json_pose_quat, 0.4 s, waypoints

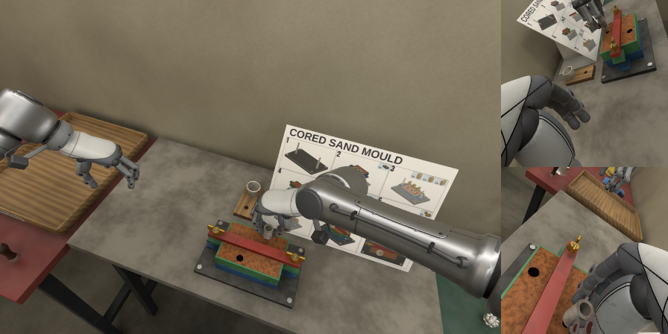R 544 -193 123, 0 0 -100, 10 99 0, 15, tips 16 35 134, 26 67 136, 7 66 135, -11 46 60. L 502 203 166, 0 0 -100, -51 86 0, 70, tips 12 -8 134, 25 -94 135, 7 -94 135, -11 -43 71. Base. Camera 198 -219 707, 66 17 -73, 32 -94 7
{"right": {"position": [0.544, -0.193, 0.123], "rotation": [0.002, -0.051, -0.999, 0.001], "gripper": 0.015, "thumb": [0.016, 0.035, 0.134], "index": [0.026, 0.067, 0.136], "middle": [0.007, 0.066, 0.135], "ring": [-0.011, 0.046, 0.060]}, "left": {"position": [0.502, 0.203, 0.166], "rotation": [0.001, 0.262, -0.965, 0.001], "gripper": 0.070, "thumb": [0.012, -0.008, 0.134], "index": [0.025, -0.094, 0.135], "middle": [0.007, -0.094, 0.135], "ring": [-0.011, -0.043, 0.071]}, "base": [0.000, 0.000, 0.000]}

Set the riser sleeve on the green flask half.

{"right": {"position": [0.545, -0.193, 0.115], "gripper": 0.000, "thumb": [0.017, 0.055, 0.128], "index": [0.024, 0.055, 0.132], "middle": [0.007, 0.058, 0.132]}, "left": {"thumb": [0.011, -0.008, 0.134], "ring": [-0.011, -0.043, 0.072]}, "base": [0.000, 0.000, 0.001]}
